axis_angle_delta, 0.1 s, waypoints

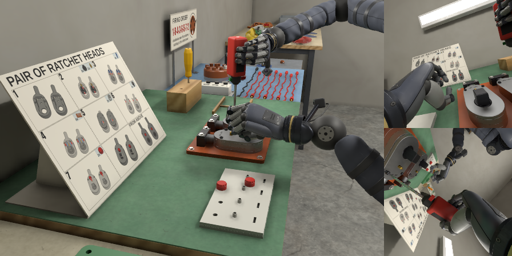R 553 -79 221, 77 64 -3, -64 77 -5, 36, tips 15 20 124, 20 71 125, 4 70 125, -12 70 122, -28 87 110. L 514 128 85, 72 -33 -61, -69 -18 -70, 5, tips 18 -32 107, 18 -62 108, 7 -43 74, -10 -40 66, -21 -39 60. Base. Camera 366 967 422, 27 -89 -37, -96 -29 0

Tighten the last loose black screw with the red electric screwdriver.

right position: 0.0 0.0 -1.0; rotation: -0.20 0.04 0.98 0.7; gripper: 2.1; thumb: 0.1 4.3 -1.7; index: 0.0 -2.5 -0.8; middle: 0.1 -1.1 -0.4; ring: 0.0 -0.7 -0.1; little: 0.0 0.0 0.0
left position: 0.0 0.0 0.1; rotation: 0.53 -0.68 -0.51 0.8; gripper: 0.5; thumb: 0.0 -0.1 0.0; index: 0.0 0.0 0.0; middle: 0.0 0.0 0.0; ring: 0.0 0.0 0.0; little: 0.0 0.0 0.0
base: 0.0 0.0 -0.1
